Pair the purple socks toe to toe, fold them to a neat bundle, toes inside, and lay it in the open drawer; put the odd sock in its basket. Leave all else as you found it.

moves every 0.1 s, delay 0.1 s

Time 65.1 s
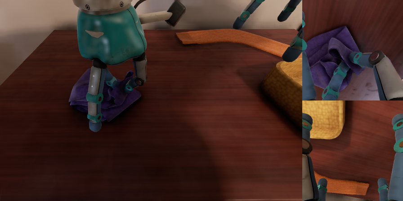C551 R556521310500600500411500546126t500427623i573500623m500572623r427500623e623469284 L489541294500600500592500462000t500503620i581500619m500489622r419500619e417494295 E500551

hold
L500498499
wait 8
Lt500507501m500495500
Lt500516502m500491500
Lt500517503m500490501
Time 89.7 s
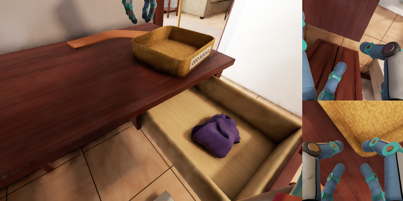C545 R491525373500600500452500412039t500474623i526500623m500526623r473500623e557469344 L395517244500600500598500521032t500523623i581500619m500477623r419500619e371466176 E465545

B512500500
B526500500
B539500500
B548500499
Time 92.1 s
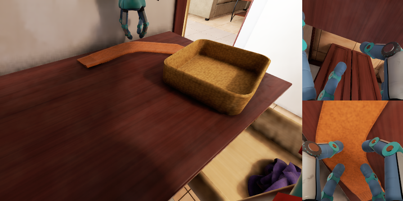C545 R485541381500600500451500413039t500474623i526500623m500526623r473500623e544477341 L395517244500600500598500521032t500523623i581500619m500477623r419500619e371465176 E465545

R499519501
R500516500
R501509500
hold
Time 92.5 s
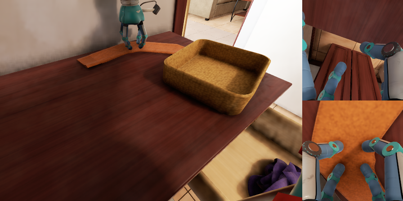C545 R484550382500600500452500412039t500474623i526500623m500526623r473500623e539482338 L395517244500600500598500521032t500523623i581500619m500477623r419500619e371466176 E465545

R501501499
hold
Rt500504500i496500500m500497500r503500500
Rm500496500r504500500
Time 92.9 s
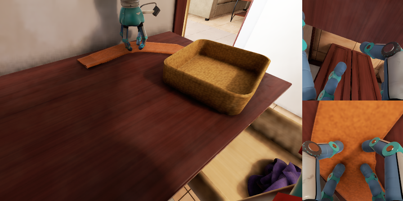C545 R484551382500600500452500412039t500474623i527500623m500526623r474500623e539482338 L395517244500600500598500521032t500523623i581500619m500477623r419500619e371466176 E465545

Rt500504500i496500500
Rt500504500i496500500m500496500r504500500
Rt500504500i496500500m500496500r504500500
Rt500504500i496500500m500496500
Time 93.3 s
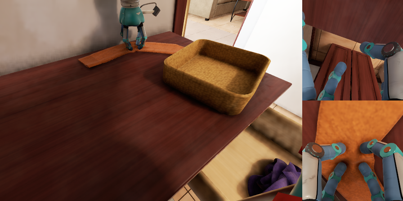C545 R484551382500600501452500412031t500478623i523500623m500522623r478500623e539482338 L395517244500600500598500521032t500523623i581500619m500477623r419500619e371466176 E465545

Rt500504500i496500500m500496500r504500500
Rt500504500i496500500m500496500
R501501499t500504500i496500500m500496500r504500500
Rt500504500i496500500m500496500
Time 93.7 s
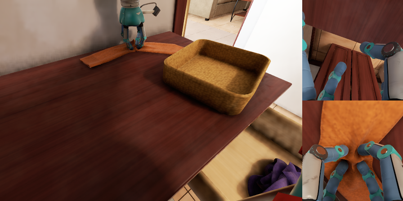C545 R484551382500600501452500412021t500483623i518500623m500518623r482500623e539482338 L395517244500600500598500521032t500523623i581500619m500477623r419500619e371466176 E465545

Rt500504500i496500500m500496500r504500500
Rt500504500i496500500m500496500
Rt500504500i496500500m500496500r504500500
Rt500504500i495500500m500496500
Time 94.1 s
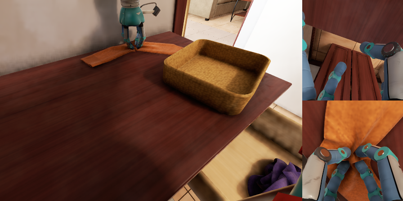C545 R484551383500600501452501412013t500488623i514500623m500514623r485500623e539482338 L395517244500600500598500521032t500523623i581500619m500477623r419500619e371466176 E465545

Rt500505500i495500500m500496500r504500500
Rt500505500i495500500m500495500r504500500
Rt500506500i494500500m500495500r505500500
Rt500501499i498500499m500494500r506500500
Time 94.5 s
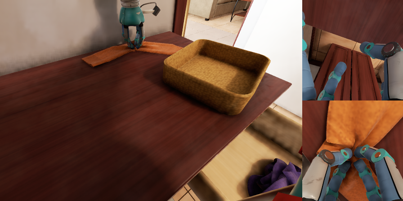C545 R484550383500600501452501412008t500490624i512500624m500512624r487500623e539482338 L395517244500600500598500521032t500523623i581500619m500477623r419500619e371466176 E465545

Rm500493499r507500499
Rm500492499r508500499
Rt500516491i479500488m500480487r519500488
Rt500527482i465500473m500466471r533500472
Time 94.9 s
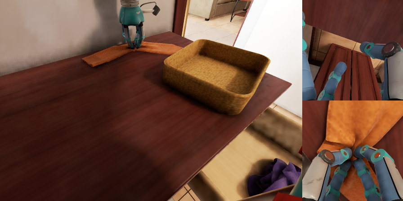C545 R483550383500600501452500412006t500490624i512500624m500510625r489500625e539482338 L395517244500600500598500521032t500523623i581500619m500477623r419500619e371466176 E465545

Rt500534472i458500458m500459454r541500456
Rm500459456
Rt500532473m500460456r540500458
hold
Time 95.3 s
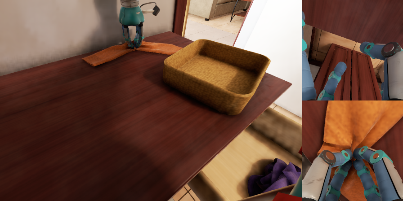C545 R483550382500600501452500412002t500492623i509500623m500508624r491500624e539482338 L395517244500600500598500521032t500523623i581500619m500477623r419500619e371466176 E465545

Ri460500459
hold
R502501499
R504493498
R506483496
R507470494
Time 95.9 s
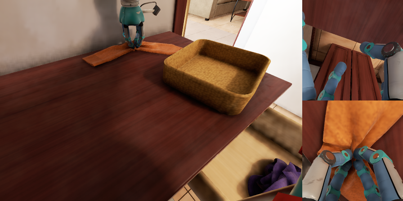C545 R484550382500600500452500412002t500492623i509500623m500508624r491500624e540481339 L395517244500600500598500521032t500523623i581500619m500477623r419500619e371466176 E465545

R508462492e521480509
R510458491
R513456489
R517454486
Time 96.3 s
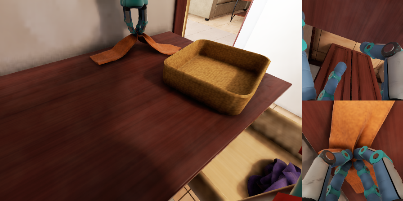C545 R487535379500600501452501412002t500492623i509500623m500508624r491500624e550474342 L395517244500600500598500521032t500523623i581500619m500477623r419500619e371466176 E465545

R520452483
R521451481
R522451481
R523451481499501500500e526475499
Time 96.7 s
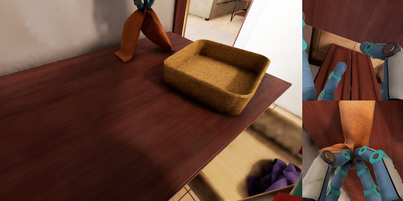C545 R496515372500600501452501412002t500492623i509500623m500508624r491500624e563465344 L395517244500600500598500521032t500523623i581500619m500477623r419500619e371466176 E465545

R523452481e524473498
R522454482e521477496
R519458483
R514468487
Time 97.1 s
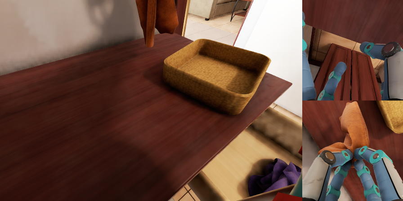C545 R505494364500600501452500412002t500492623i509500623m500508624r491500624e574454343 L395517244500600500598500521032t500523623i581500619m500477623r419500619e371465176 E465545

R510478492
R505489496
R502496498
hold
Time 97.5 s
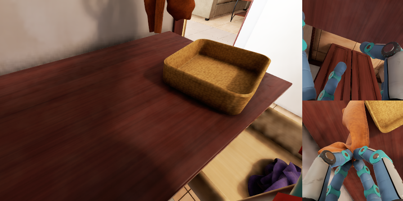C545 R510484361500600500452500412002t500492623i509500623m500508624r491500624e578449342 L395517244500600500598500521032t500523623i581500619m500477623r419500619e371465176 E465545

hold
hold
hold
hold
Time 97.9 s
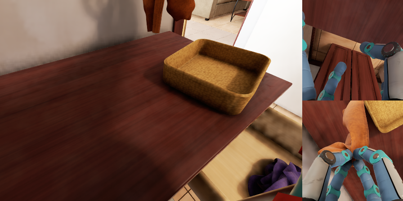C545 R510484360500600500452500412002t500492623i509500623m500508624r491500624e578449342 L395517244500600500598500521032t500523623i581500619m500477623r419500619e371465176 E465545

hold
hold
R508499494498500499500e506495498
R516499486496500498500e515491495
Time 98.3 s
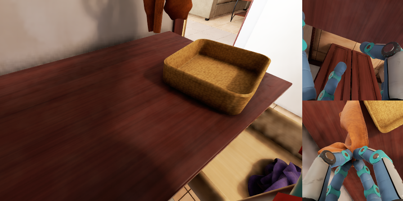C545 R510484360500600500452500412002t500492623i509500623m500508624r491500624e577449342 L395517244500600500598500521032t500523623i581500619m500477623r419500619e371465176 E465545

R525498479495500496500e521491493
R530498475494500495500e523494492
R533498473492500495500e524496491
R533499473492500495500e524497490
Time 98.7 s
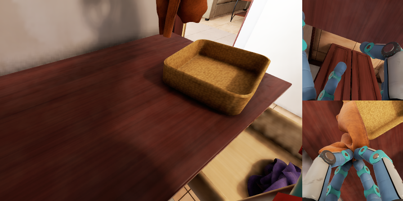C545 R520484352505600493452496413002t500492623i509500623m500508624r491500624e586446339 L395517244500600500598500521032t500523623i581500619m500477623r419500619e371466176 E465545

R532504473492500495500e524498489
R529511475493500495500e523500489
R521523482495500496500e517503492
R512534490497500498500
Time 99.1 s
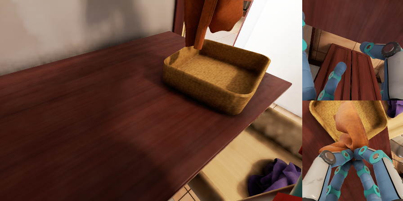C545 R534487341513597482451490413002t500492623i509500623m500508624r491500624e597445335 L395517244500600500598500521032t500523623i581500619m500477623r419500619e371466176 E465545

R506540495
R503541497
R504539496
R506539495
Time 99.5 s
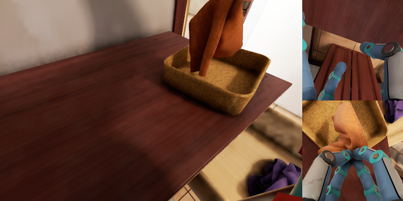C545 R537504338515597479451489414002t500492623i509500623m500508624r491500624e600450334 L395517244500600500598500521032t500523623i581500619m500477623r419500619e371466176 E465545

R509537493
R511535491
R512534490
R512534490
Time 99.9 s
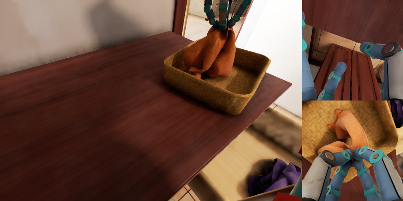C545 R541521335515597479451489414002t500492623i509500623m500508624r491500624e603455333 L395517244500600500598500521032t500523623i581500619m500477623r419500619e371466176 E465545

R512534490
R511533490
R509527491
R507519493
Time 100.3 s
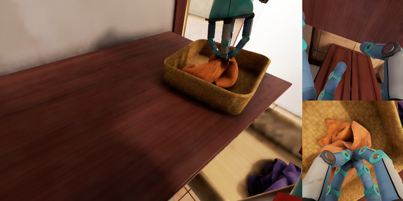C545 R546536331515597479451489414002t500492623i509500623m500508624r491500624e606461331 L395517244500600500598500521032t500523623i581500619m500477623r419500619e371466176 E465545

R504510496
hold
hold
hold
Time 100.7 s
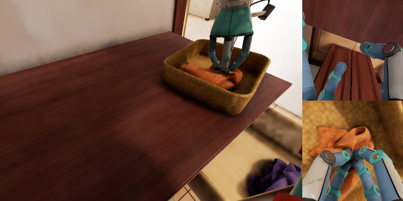C545 R548542329515597479451489414002t500492623i509500623m500508624r491500624e606463331 L395517244500600500598500521032t500523623i581500619m500477623r419500619e371466176 E465545

hold
Rt500527478i464500467m500464464r535500465
Rt500505494i487500489m500487487r513500488
Rt500478501i520500501m500520499r479500500
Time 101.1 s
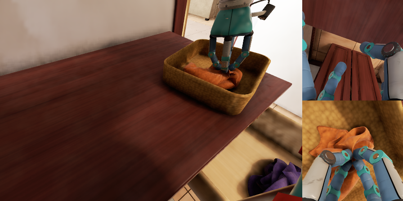C545 R548542329515597479451489414002t500492623i509500623m500508624r491500624e606463331 L395517244500600500598500521032t500523623i581500619m500477623r419500619e371466176 E465545

Rt500466501i537500501m500538500r463500500
Rt500464501i542500501m500543500r458500500
Rt500477499i527500500m500528500r473500499
Rt500490499i510500499m500511499r490500499
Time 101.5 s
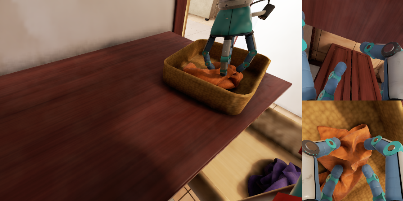C545 R548542329515597479451489414061t500462624i537500624m500537624r462500624e606463331 L395517244500600500598500521032t500523623i581500619m500477623r419500619e371466176 E465545

Rt500497500m500501500r499500500
hold
Rr501500500
hold
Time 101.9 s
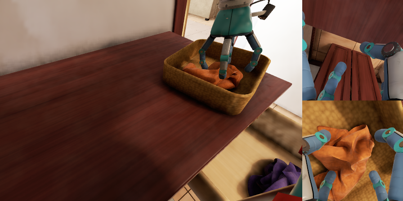C545 R548542329515597479451489414081t500453623i547500623m500547623r452500623e606463331 L395517244500600500598500521032t500523623i581500619m500477623r419500619e371466176 E465545

hold
hold
hold
R500494500
